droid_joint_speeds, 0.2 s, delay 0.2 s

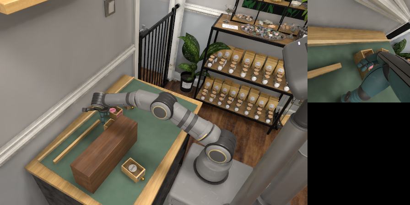R joints 0 62 5 52 -38 61 84, 644 -47 59, -8 10 -99, 42 -90 -13, 66, tips 12 0 105, 18 78 105, 3 78 106. Torso joints 480. Base. Camera 98 594 939, 29 -68 -68, -89 -45 7

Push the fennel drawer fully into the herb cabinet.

[-0.06, -0.49, -0.09, 0.87, -0.08, -0.32, 0.27, 0.18, 0.000, 0.000, 0.000, 0.000, 0.000, 0.000, 0.000, 0.000, 0.000, 0.000, 0.000, 0.000, 0.00]
